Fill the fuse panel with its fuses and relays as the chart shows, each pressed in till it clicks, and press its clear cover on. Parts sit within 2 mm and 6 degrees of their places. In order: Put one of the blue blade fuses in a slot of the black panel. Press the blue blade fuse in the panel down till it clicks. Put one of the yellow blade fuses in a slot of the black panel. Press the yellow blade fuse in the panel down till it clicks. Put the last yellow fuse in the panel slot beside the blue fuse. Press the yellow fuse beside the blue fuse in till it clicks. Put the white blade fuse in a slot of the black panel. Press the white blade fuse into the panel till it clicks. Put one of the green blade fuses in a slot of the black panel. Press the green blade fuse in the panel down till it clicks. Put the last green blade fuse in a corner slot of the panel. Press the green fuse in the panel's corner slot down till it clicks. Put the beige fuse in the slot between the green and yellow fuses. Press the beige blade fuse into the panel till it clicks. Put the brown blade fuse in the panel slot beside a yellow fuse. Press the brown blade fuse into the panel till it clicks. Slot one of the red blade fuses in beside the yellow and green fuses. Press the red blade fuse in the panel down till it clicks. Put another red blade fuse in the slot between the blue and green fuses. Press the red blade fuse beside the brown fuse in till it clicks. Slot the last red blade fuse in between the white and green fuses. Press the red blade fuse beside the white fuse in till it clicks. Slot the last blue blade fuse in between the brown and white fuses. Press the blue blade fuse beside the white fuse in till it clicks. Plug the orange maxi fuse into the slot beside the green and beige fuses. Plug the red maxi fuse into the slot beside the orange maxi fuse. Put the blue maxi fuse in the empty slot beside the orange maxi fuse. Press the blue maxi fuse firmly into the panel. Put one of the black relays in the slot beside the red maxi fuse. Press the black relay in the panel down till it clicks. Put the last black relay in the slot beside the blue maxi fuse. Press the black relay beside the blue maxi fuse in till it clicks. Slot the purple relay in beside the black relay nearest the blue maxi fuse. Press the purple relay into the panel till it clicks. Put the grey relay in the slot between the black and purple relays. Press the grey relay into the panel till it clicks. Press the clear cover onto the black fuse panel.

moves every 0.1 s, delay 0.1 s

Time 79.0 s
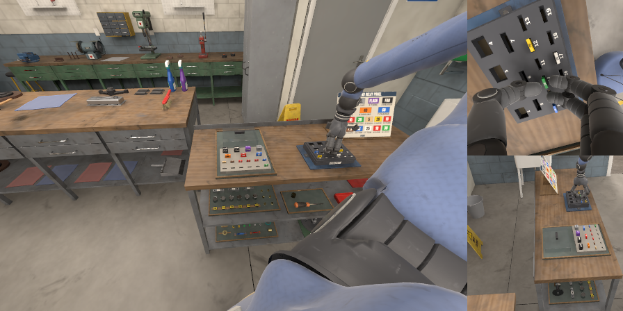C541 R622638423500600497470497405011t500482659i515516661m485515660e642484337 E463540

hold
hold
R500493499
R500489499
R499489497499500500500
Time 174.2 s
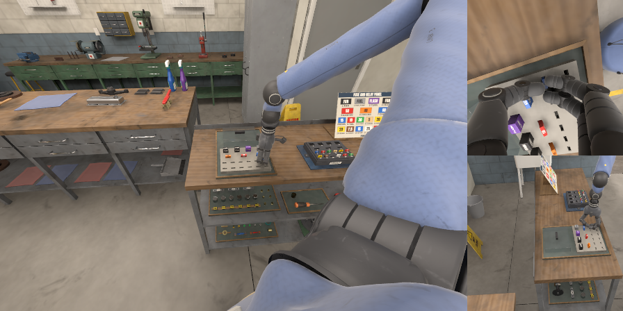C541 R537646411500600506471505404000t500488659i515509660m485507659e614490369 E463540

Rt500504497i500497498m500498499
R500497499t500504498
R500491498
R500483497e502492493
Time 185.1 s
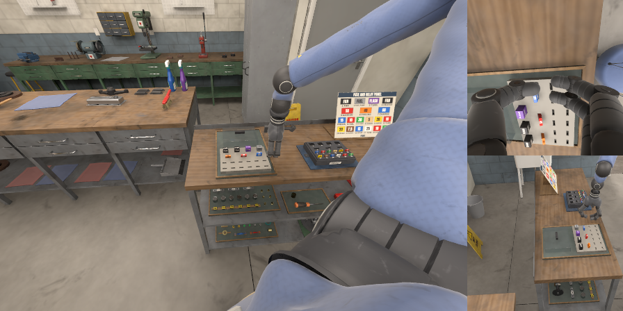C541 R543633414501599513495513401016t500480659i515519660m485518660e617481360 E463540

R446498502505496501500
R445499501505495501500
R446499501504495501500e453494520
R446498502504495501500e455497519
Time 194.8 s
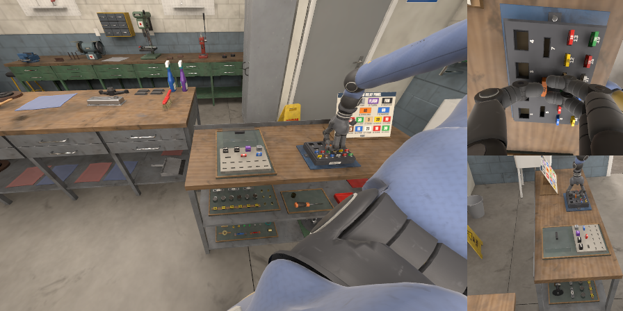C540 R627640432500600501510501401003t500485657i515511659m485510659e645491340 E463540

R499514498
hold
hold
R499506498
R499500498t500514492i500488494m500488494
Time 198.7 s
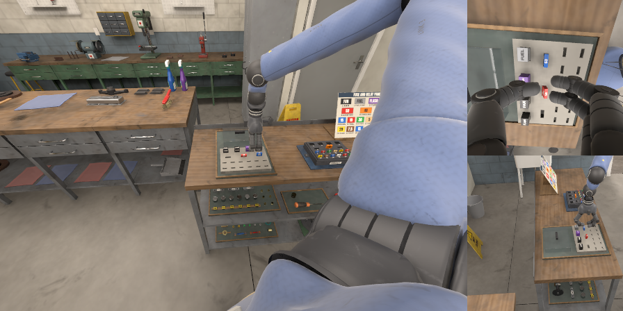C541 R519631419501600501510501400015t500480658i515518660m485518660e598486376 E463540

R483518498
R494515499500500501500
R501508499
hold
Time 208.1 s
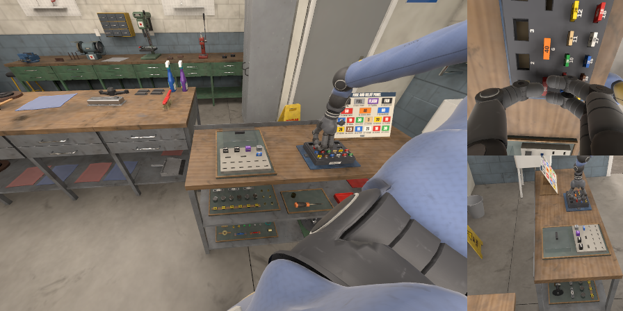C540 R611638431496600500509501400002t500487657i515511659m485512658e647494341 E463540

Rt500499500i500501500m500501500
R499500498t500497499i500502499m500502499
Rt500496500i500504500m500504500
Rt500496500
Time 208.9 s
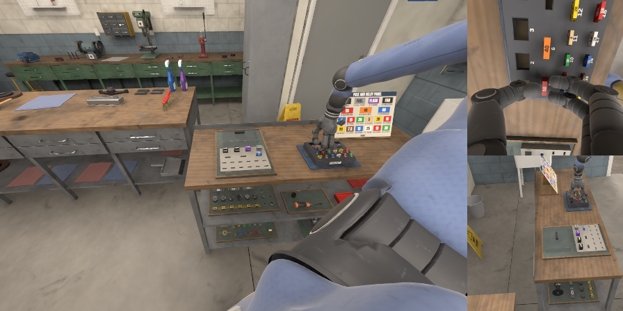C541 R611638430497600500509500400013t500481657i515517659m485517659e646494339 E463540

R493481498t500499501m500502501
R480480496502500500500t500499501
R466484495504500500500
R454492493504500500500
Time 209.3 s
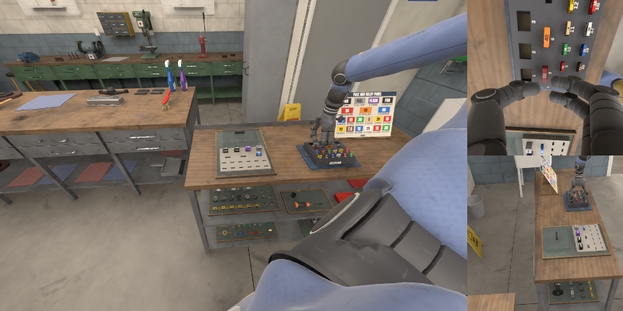C541 R603631429497600503509503400015t500480658i515518660m485518660e646490337 E463540

R447497493505499500500
R444500493505500500500
R443499492505500500500
R443499491506500500500
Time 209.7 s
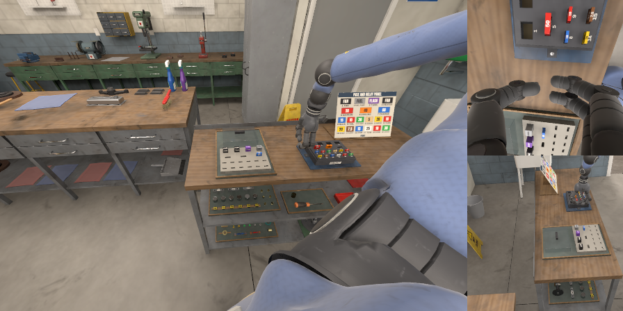C541 R582631426497600509509509401016t500480659i515518660m485518660e645493341 E463540

R444498492506500500500e492514521
R443499492505500500500e488514526
R444499492505499500500e491524528
R451499493505499501500e492525525
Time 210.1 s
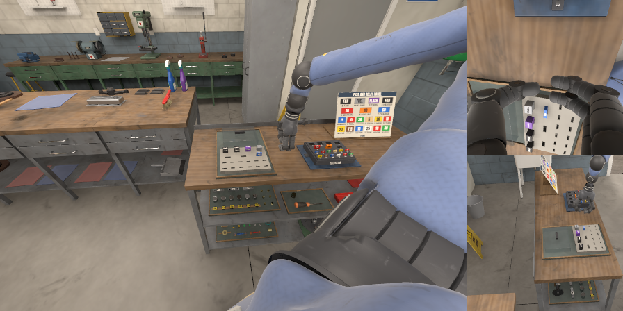C541 R555631423498598519509519402016t500480659i515518660m485518660e640501353 E463540

R459499494504500501500
R463500494504500501500
R466506494503500500500
R470513495503500500500e472492521
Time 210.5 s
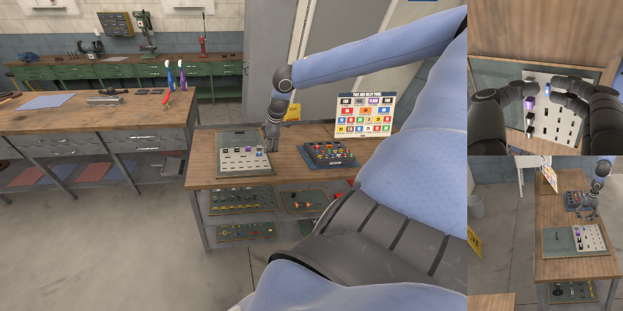C541 R538632421498597524509524403016t500480659i515518660m485518660e630501363 E463540

R479517497e478494516
R491517497e493505509
R499511498e503511504
Re505509501
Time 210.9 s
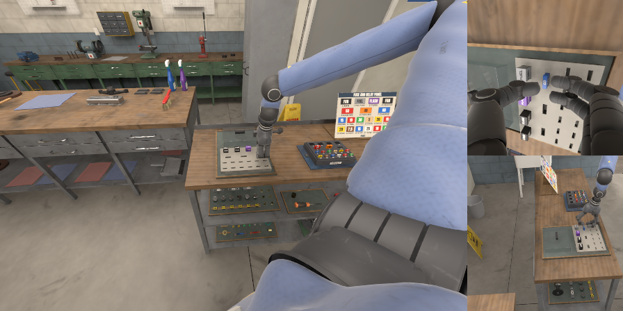C541 R533639420498597526509526404016t500480659i515518660m485518660e623500368 E463540

hold
hold
hold
R500499499
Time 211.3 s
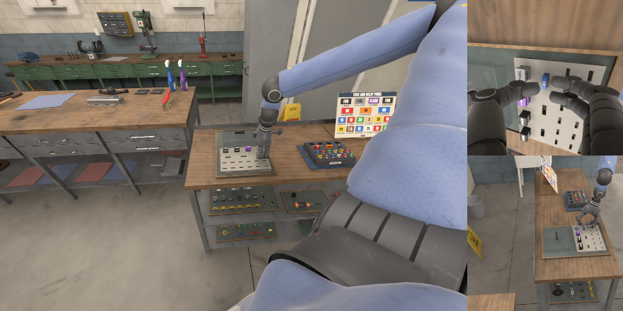C541 R533639420498597526509526404016t500480659i515518660m485518660e623500368 E463540

hold
hold
hold
R501498498
hold
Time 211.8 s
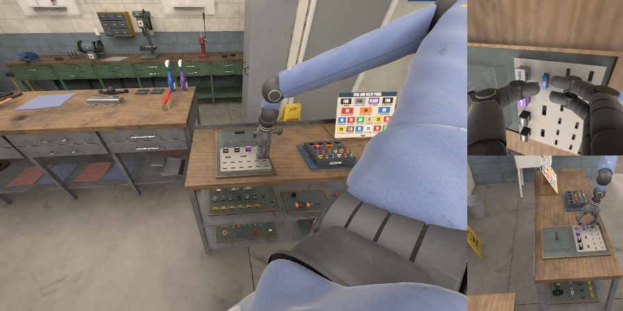C541 R533639420498597526509526404016t500480659i515518660m485518660e623500368 E463540

hold
hold
R498501501
R498504502
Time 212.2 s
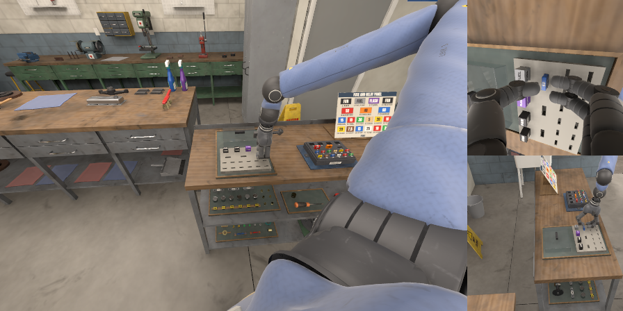C541 R533640420498597526509526404016t500480659i515518660m485518660e623500369 E463540

R499506501
R500506500
R500505498
R500503497
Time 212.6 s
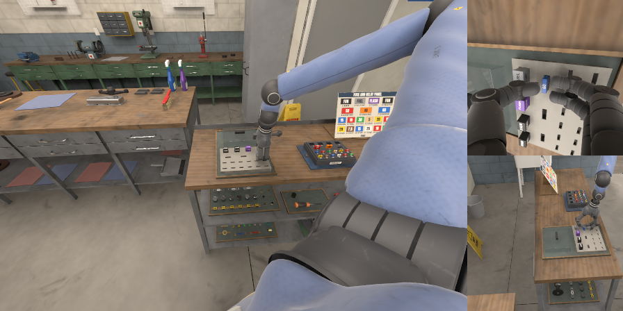C541 R533643421498597526509526404016t500480659i515518660m485518660e622502370 E463540

R499502497
R499502497
hold
R500499498
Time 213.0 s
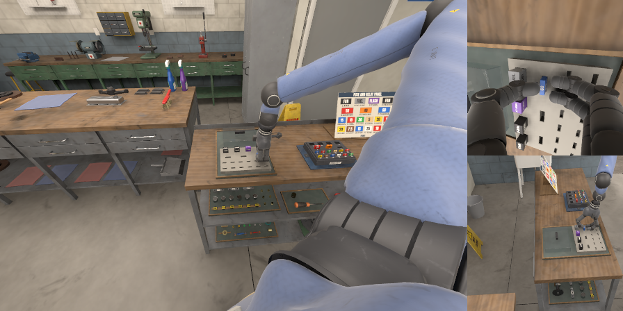C541 R533644420498597526509526404016t500480658i515518660m485518660e622503370 E463540

Ri500496500m500496500
hold
Ri500496500m500495500
Ri500496500m500495500
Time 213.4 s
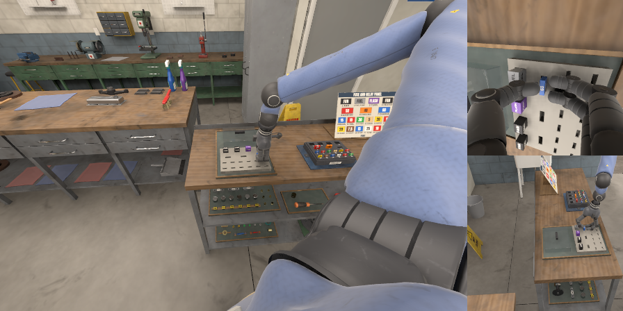C541 R533644420498597526509526404012t500480658i515515660m485515660e622503370 E463540

Ri500496500m500495500
Ri500496500m500495500
Ri500495500m500495500
Ri500496500
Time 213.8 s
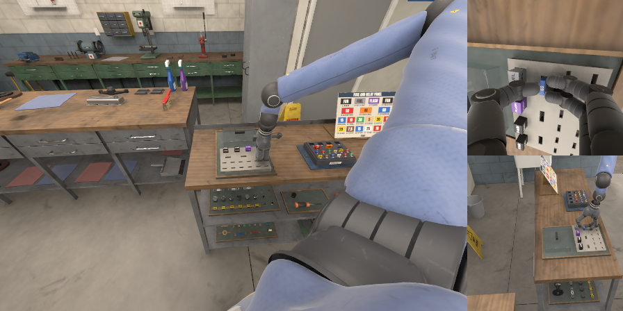C541 R533644420498597526509526404007t500480658i515510660m485509660e622503370 E463540

Rt500505498i500498499m500498499
Rt500512494i500494496m500493496
Rt500519489i500489492m500488491
Rt500519489i500486491m500486490
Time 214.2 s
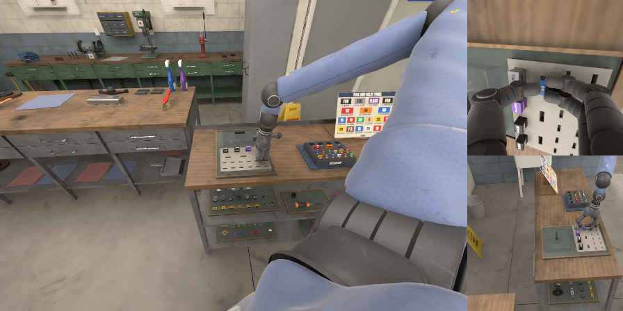C541 R533644420498597526509526404003t500483657i515509659m485508660e622503370 E463540

Rt500519489i500484490m500483489
hold
hold
R500492498m500482489
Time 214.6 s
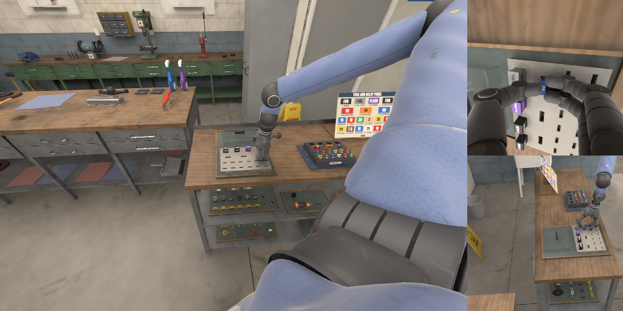C541 R533644420498597526509526404002t500484657i515509660m485509660e622503370 E463540

R500485496
R500478495
R501473496
R505469498
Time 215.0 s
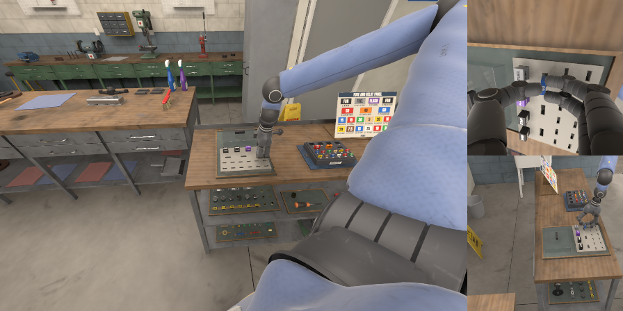C541 R533636419498597526509526404002t500484658i515509660m485509660e624499366 E463540

R511468500
R523477502499500500500e524501479
R535489503497500500500e525505478
R545497504496500499500e516486474
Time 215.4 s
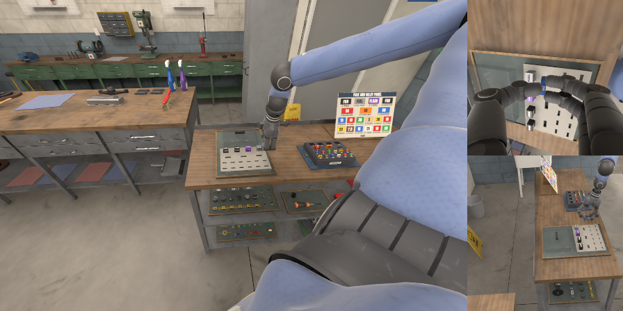C541 R543627420497597524509524403002t500484658i515509660m485509660e634498357 E463540

R550499505496500499500e508473472
R552496505497500499500e511480472
R553497504497500499500e515491475
R554498505496500499500
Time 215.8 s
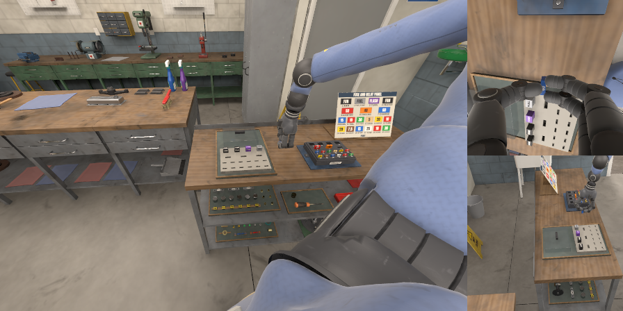C541 R565627423498598518510518402002t500484658i515509660m485509660e640489345 E463540

R553498505496500499500
R552498505496500499500
R551498505497501499500
R552497505497501499500
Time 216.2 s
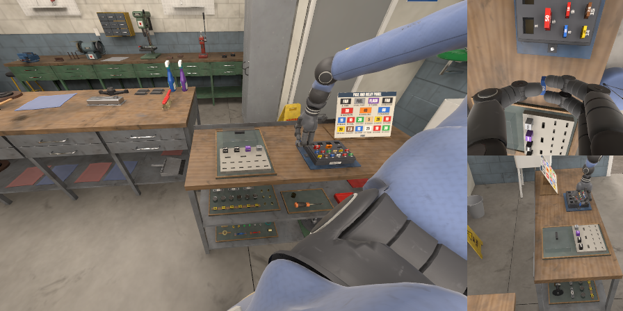C541 R588627426498599512509512401002t500484658i515509660m485509660e643486336 E463540

R552498505496500499500
R552498505496500499500t500518489i500483489m500482487
R553498505497500498500
R553498505497500498500
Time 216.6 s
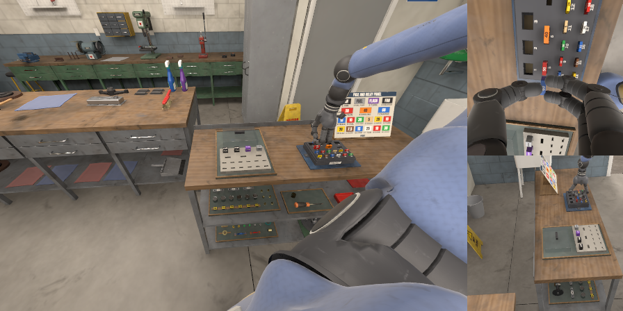C541 R611627429499600507510507401002t500484658i515509660m485509660e644483333 E463540

R552498504496500499500
R551498504496500499500
R549499505497500499500
R542503504498500499500
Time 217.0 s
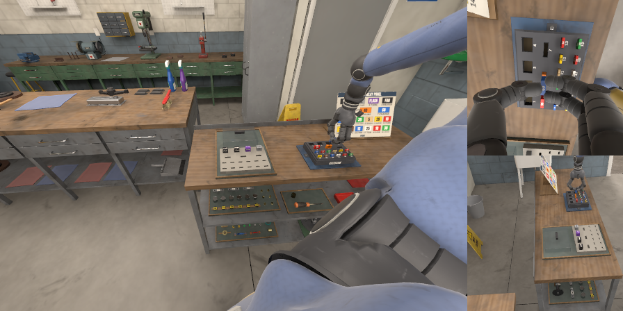C541 R633627432499600501510501400002t500484658i515509660m485509660e643483334 E463540

R534508502498500499500
R520512501
R508513500
R501507499
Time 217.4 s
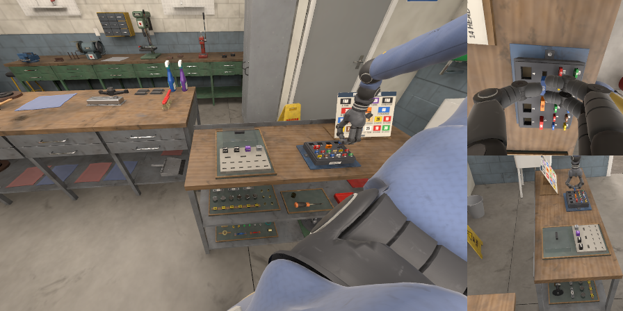C541 R643633433500600498510499400002t500484658i515509660m485509660e643487337 E463540

hold
R499498498
Rt500518490m500481487
hold
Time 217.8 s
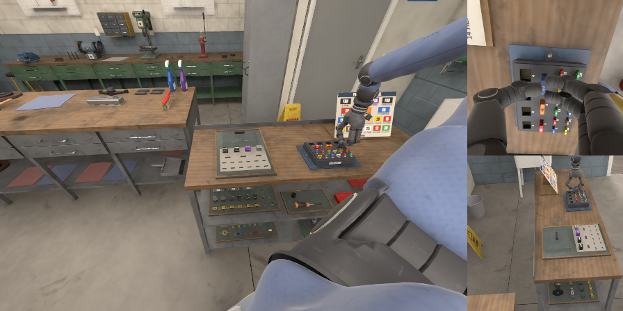C541 R643633433500600499510499400002t500484658i515509660m485509660e644487337 E463540

hold
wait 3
R499497499
hold
hold
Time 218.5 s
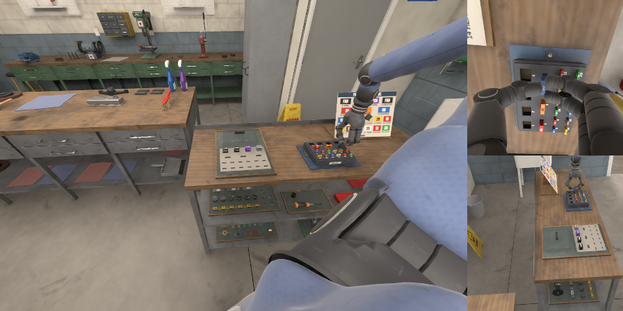C541 R643633433500600499510499400002t500484658i515509660m485509660e644487337 E463540

hold
R499502497505500501500
R499505495509501501500
R500506495507501501500
R500506497
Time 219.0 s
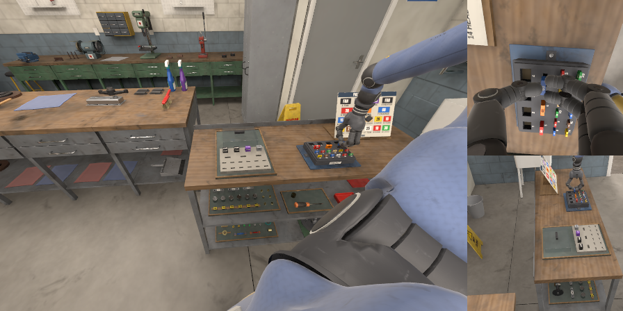C541 R643635432499600506509507401002t500484658i515509660m485509660e648488331 E463540

R499507499
R499507500
R500508499
R500511498
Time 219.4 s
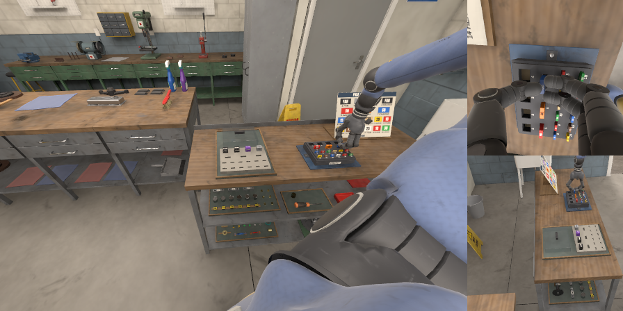C541 R643637433499600508509508401001t500483659i515507659m485507659e649489332 E463540

R500515498t500521486i500486491m500485491
R499518498
R499517498
R499518498
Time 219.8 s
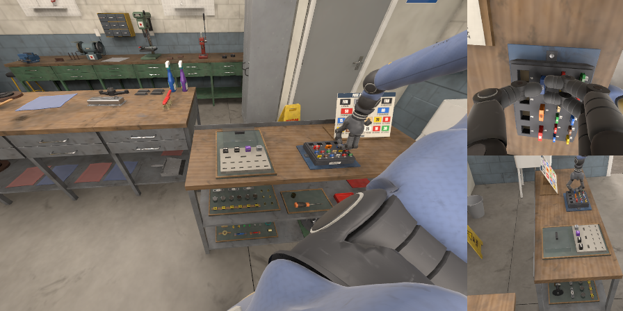C540 R643639434499600509509509401002t500483658i515508658m485508658e649490333 E463540

hold
hold
R499509498
R499501499t500516492i500489495m500488494
R499500499t500505497i500496498m500495498
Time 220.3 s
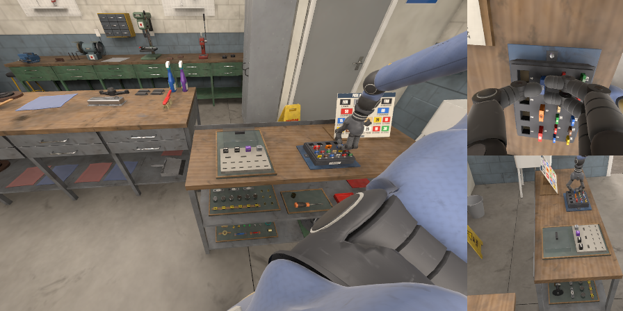C540 R644638434499600508509509401002t500483658i515508658m485508658e649490333 E463540

Rt500499499i500500499m500500499
Rt500497499i500502499m500502499
Rt500496500i500503500m500503500
R499499498t500495500i500505500m500505500
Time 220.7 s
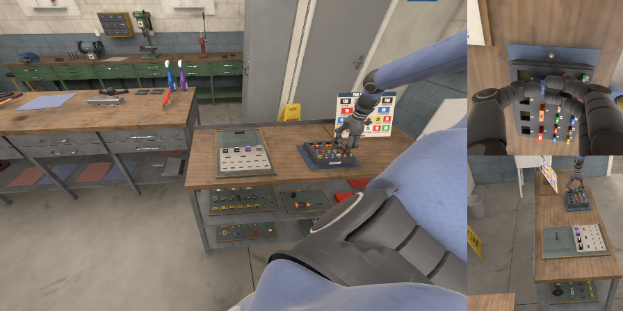C541 R643639433499600508509508401004t500482657i515509657m485509658e648489332 E463540

Rt500496500
Rt500499501i500505501m500506501
Rt500502501i500505502m500505501
Rt500502501m500504501
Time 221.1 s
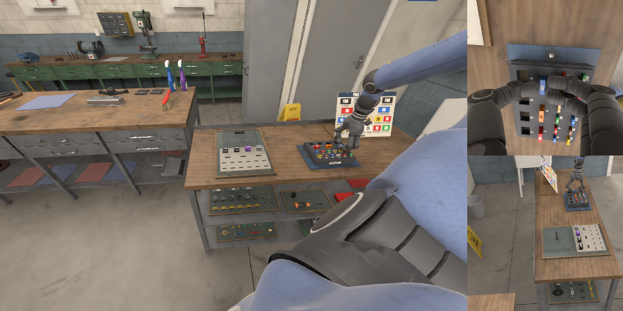C541 R643639432499600507509507401014t500478657i515514658m485515658e648489332 E463540

Ri500503502m500503502
Ri500502501m500502501
hold
hold
R500489499
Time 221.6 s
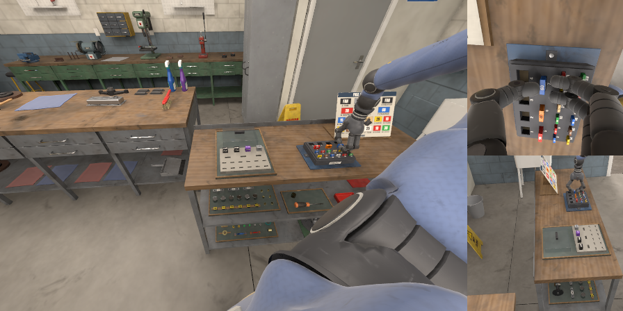C541 R643639432499600507509507401016t500480658i515518660m485518660e648489332 E463540

R500481498
R500484496496500499500
R500492494491500499500
R501499492489500499500
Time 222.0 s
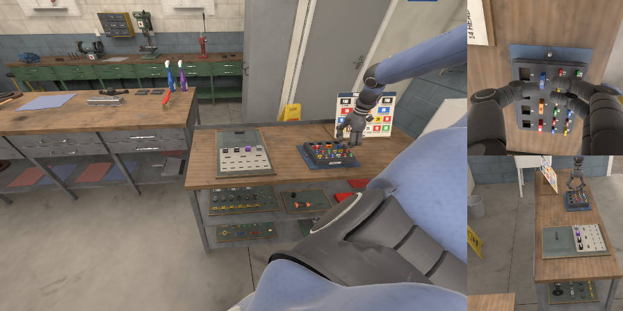C540 R643633431500600501509501400016t500480658i515518660m485518660e645486334 E463540

R502501490490500499500
R501501492494500499500
R501500496
R500502498
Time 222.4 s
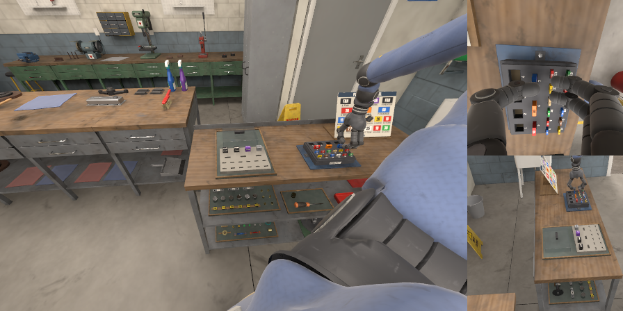C541 R644634428501600492509492401016t500480658i515518660m485518660e642486339 E463540

R499504498
R498506499
R498507500
R499507499
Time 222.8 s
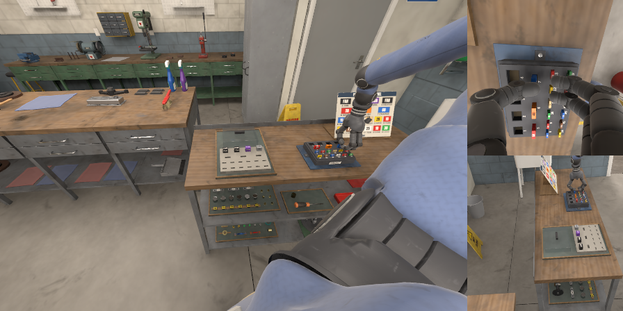C541 R643637429501600492509492401014t500481656i515518660m485518660e642488340 E463540

R499508498t500499502
R499510498t500498504
R499512497t500497505
Rt500495507
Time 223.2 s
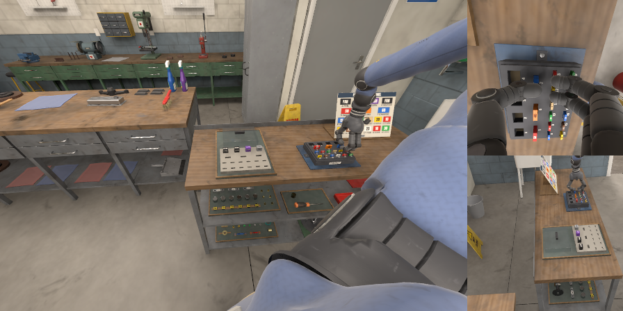C540 R644638430501600493509493401012t500484653i515518660m485518660e643489341 E463540

Rt500494508
Rt500493509
Rt500492510
R499509496t500491511
R499501496t500490512
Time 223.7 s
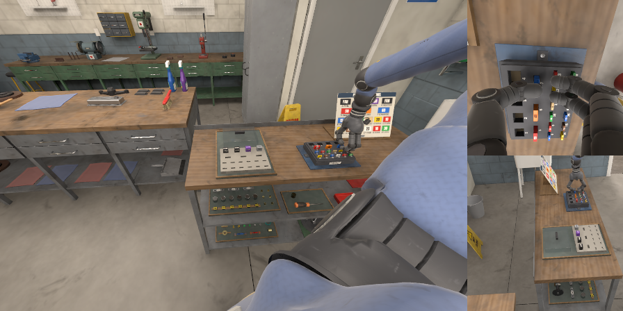C540 R644638430501600494509494401012t500484654i515518660m485518660e643489341 E463540

R496493496t500488512
R485486497t500489510
R472481498t500486506i500504500m500504500
R460485499t500488500i500509500m500509500
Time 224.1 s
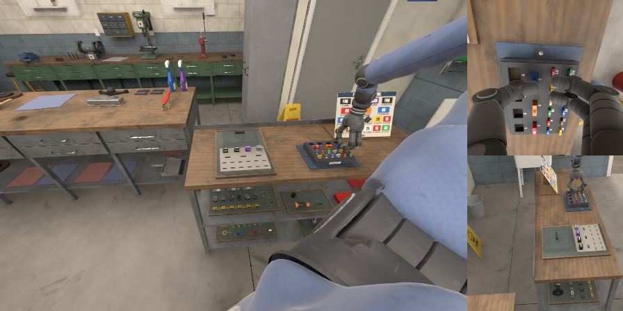C541 R639634429501600493509492401022t500474665i515518660m485519660e641485339 E463540

R451492499t500497494i500509500
R447497499t500502494
R446499499501500501500t500505495
R446499500
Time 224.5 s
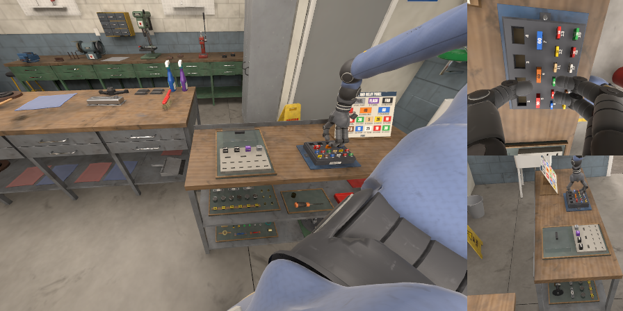C541 R618631429502600492509492401035t500469660i515527660m485527660e639486342 E463540

R445499499
R445499500
R445499500
R445499500
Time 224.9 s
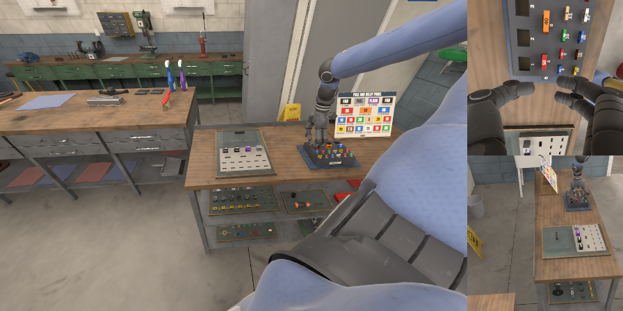C541 R595631429501600493509493401033t500471659i515528660m485527660e636489349 E463540

R446499499501499501500
R446498500e483507522
R445498499
R445498499
